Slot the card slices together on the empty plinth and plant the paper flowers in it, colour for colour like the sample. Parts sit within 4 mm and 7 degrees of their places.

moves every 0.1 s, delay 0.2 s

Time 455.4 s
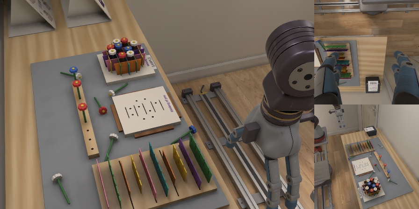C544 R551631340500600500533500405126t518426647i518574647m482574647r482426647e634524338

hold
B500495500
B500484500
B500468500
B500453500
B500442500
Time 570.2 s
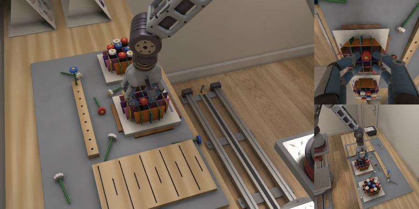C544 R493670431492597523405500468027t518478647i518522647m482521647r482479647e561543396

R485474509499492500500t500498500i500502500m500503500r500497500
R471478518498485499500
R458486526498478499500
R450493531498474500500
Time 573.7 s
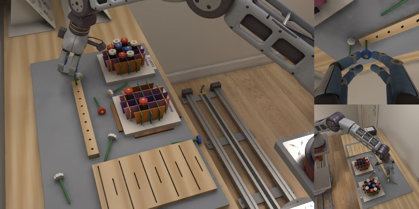C544 R432670466462592503493500400021t518482648i518519648m482517647r482484647e535582422

hold
Rr500499500
hold
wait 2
R500491500
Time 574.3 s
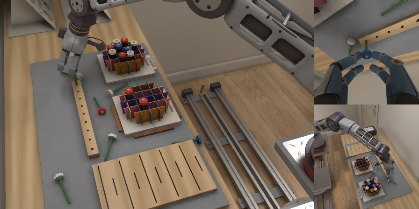C544 R432670466462592503493500400020t518482647i518519647m482515646r482485646e535582422

R500482500
R500473499
R504472498
R517472491500497500500
R533475484500493500500
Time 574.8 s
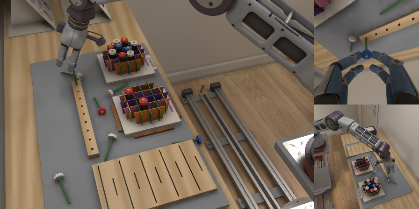C544 R432664466462592503493500400020t518482647i518518647m482515646r482485646e536580422

R546480477500490500500
R553486475500489499500
R556489473500488499500
R555489473500488499500
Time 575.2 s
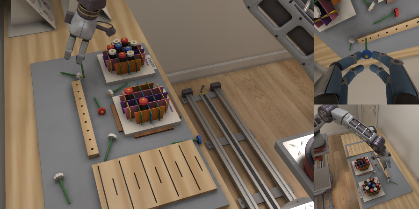C544 R443654460461592500501501400020t518482647i518518647m482515646r482485646e545565418

R555489472500488499500
R555489472499488499500
R552491474499489499500
R546494477499490499500
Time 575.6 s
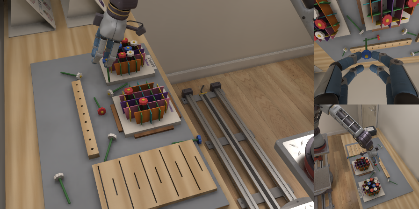C544 R466650449462592495518502402019t518482647i518518647m482515646r482485646e561547411

R532507484500493499500
R518520491500496499500
R507525497
R503519499
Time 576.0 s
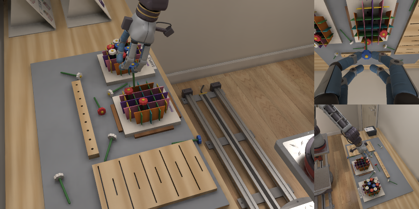C544 R484648440463592489531501405019t518483647i518518647m482515646r482485646e574538405

R500510500
hold
Ri500497499
hold
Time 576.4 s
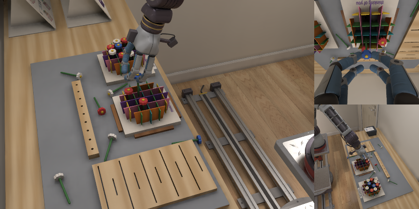C544 R486656439464593489532501405019t518483647i518518647m482515646r482485646e571540407

hold
hold
hold
R501509501500500498500
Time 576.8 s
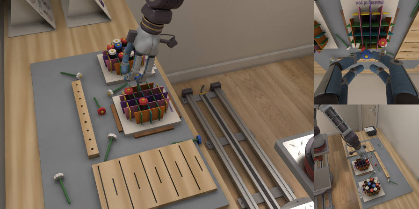C544 R486656439464593489532501405019t518483647i518518647m482515646r482485646e571540407

R502517502501500496500
R502521502501500495500
R501516501501500496500
R500510501501500497500
hold
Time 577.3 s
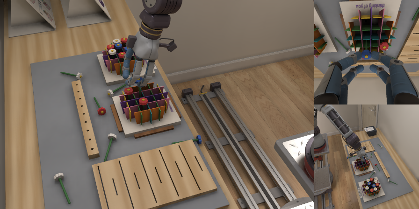C544 R487661440468594490532500405019t518483647i518517647m482515646r482485646e568542408

hold
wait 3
R501500499
hold
hold
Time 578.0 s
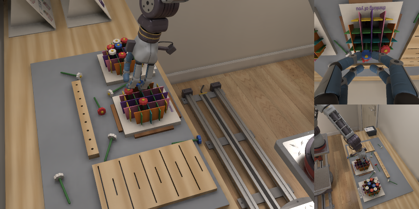C544 R487664440471595491532500405019t518483647i518517647m482515646r482485646e567543409

hold
R500503500
R500505500
R500507500
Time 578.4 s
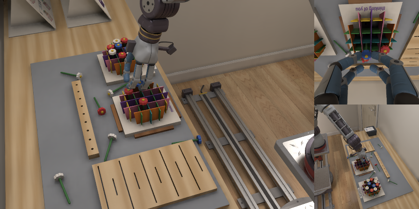C544 R487664440471595491532500405019t518483647i518517647m482515646r482485646e567543409

R500505500
R500504500
hold
hold
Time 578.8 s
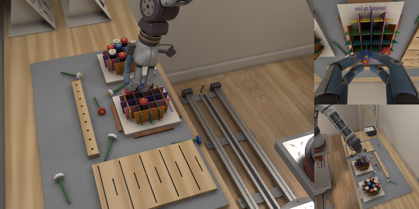C544 R487666440471595490532500405019t518483647i518517647m482515646r482485646e566544409

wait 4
R499502500
R499504500
R499505500
R500505500
R500504500
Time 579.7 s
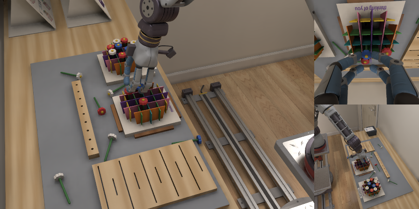C544 R487667440471595491532500405019t518483647i518517647m482515646r482485646e565544410

hold
hold
Rr500501500
Rt500501500i500499500
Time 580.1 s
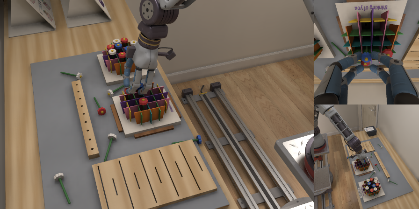C544 R487669440471595491532500405017t518483647i518516646m482515646r482485646e564545410

Rt500496500i500504500m500505500r500495500
Ri500505500
hold
hold
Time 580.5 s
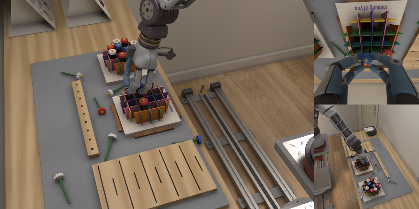C544 R487669440471595491532500405018t518482647i518517646m482517646r482484646e564545410

hold
hold
R500490500
R500479500t500498500i500502500m500502500r500498500
R501471501500499499500t500497500i500503500m500503500r500497500
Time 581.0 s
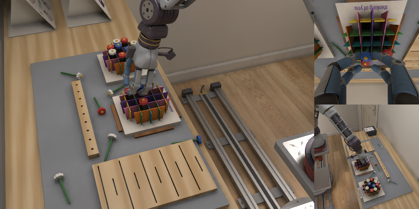C544 R487669440471595491532500405024t518480647i518520646m482520646r482480646e564545410

R501474501500499497500
R501488501
R500504500
R500510500
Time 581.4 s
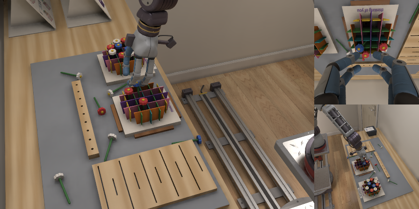C544 R487658440473596490532500405029t518477647i518523646m482522646r482478646e568542408

hold
hold
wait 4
R500491501
R499483504498500499500t500499500i500501500m500501500r500499500
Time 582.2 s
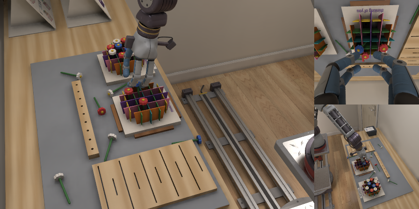C544 R487661440473596490532499405030t518477647i518523646m482523646r482477646e567542408

R496483510489500494500
R493494516478499489500
R492505519474499487500
R494512517476499489500
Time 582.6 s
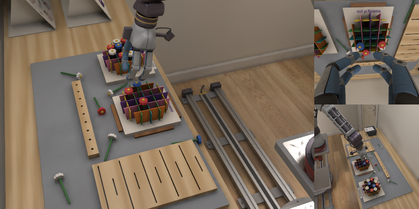C544 R486655442478596481532489406031t518476647i518524646m482523646r482477646e568543409

R496516510485500493500
R499516505
R500509500
hold
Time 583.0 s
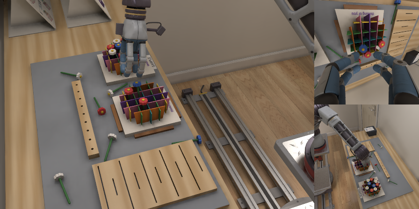C544 R485660447491589456530460413032t518476647i518524646m482524646r482476646e557558424

hold
hold
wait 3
R499506499
R499512498
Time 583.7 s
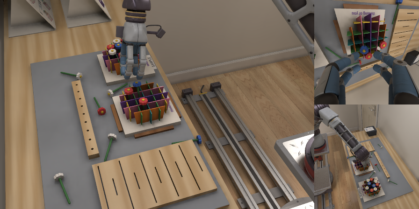C544 R485662447491589456530460413032t518476647i518524646m482524646r482476646e556559425

R499515497
R500513497
R499512497
R499510497
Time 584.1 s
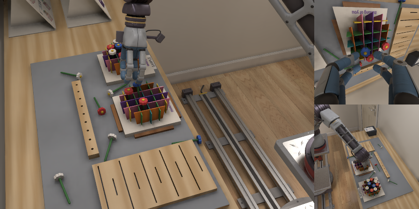C544 R484666446491589456530460413032t518476647i518524646m482524646r482476646e555561426

hold
R500502500
hold
R500500500t500503500i500497500m500497500r500503500
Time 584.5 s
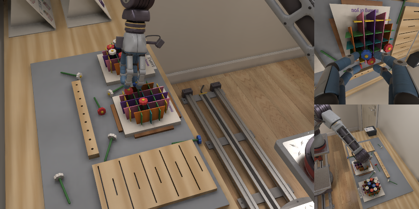C544 R484669446491589456530460413032t518476647i518524646m482524646r482476646e553562426

Rt500507500i500493500m500494500r500506500
Rt500510500i500490500m500491500r500509500
Rt500501500i500498500m500499500r500501500
Rt500500499i500499500m500500499r500500499
Ri500499499m500502500r500498500
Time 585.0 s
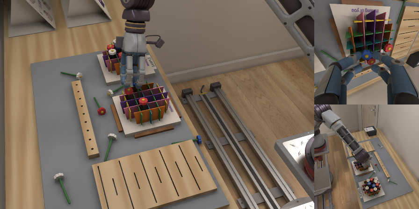C544 R484669445491589456530460413021t518482647i518519647m482518646r482482646e554562426

Rt500503499i500497499m500498500r500502500
hold
hold
hold
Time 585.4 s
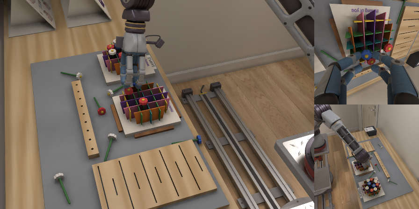C544 R484669445491589456530460413021t518482646i518519647m482518646r482482646e554562426

hold
Rt500501500
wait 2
R500493498503500502500
R501487496506500503500
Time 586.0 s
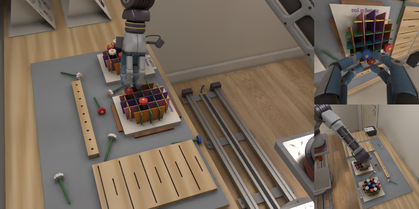C544 R484669445491589456530460413021t518482646i518519647m482517646r482483646e554562426

R502482492512500505500
R503483490516500505500t500502500
R504481487519500506500
R503483487519500506500
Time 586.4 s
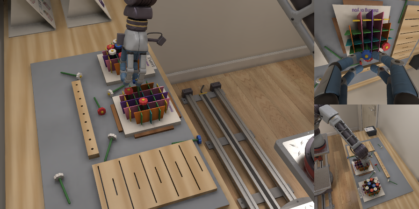C544 R484664444486593466531472409021t518482647i518519647m482516646r482483646e557556422

R502486489516500506500
R502490493512500504500
R501495497506500502500
hold
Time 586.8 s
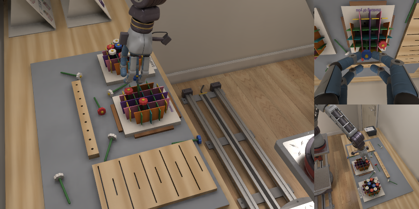C544 R485658440478597489533497405020t518482647i518519647m482516646r482483646e565544409

hold
hold
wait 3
R500507500
R500515501
